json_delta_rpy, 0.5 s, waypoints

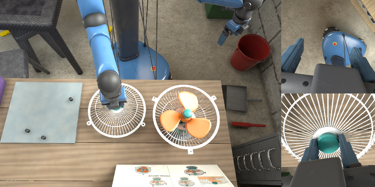R 521 -259 91, 0 0 -100, -21 -98 0, 43. L 388 360 102, 0 0 -100, 23 -97 0, 94. Base. Camera 826 -278 918, -35 15 -92, 36 93 2

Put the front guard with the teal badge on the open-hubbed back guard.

{"right": {"position": {"x": 58.9, "y": -31.5, "z": 99.8}, "rotation": {"roll": -3.8, "pitch": -10.0, "yaw": 11.3}, "grip": 0.35}, "left": {"position": {"x": -0.3, "y": 0.1, "z": 0.0}}}
